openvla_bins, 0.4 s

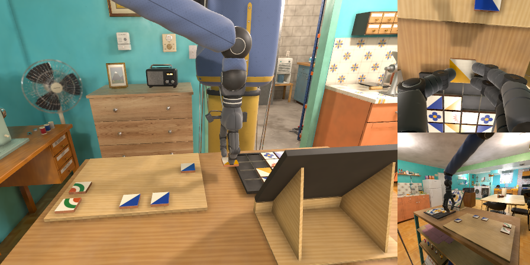R 109 78 743, 2 93 38, -9 -38 92, 28, tips 0 -26 177, 15 24 179, -15 24 179. Camera 1296, -2 -92 -39

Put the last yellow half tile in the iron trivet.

197 124 154 128 128 128 22 128 128 128 128 128 128 128 128 128
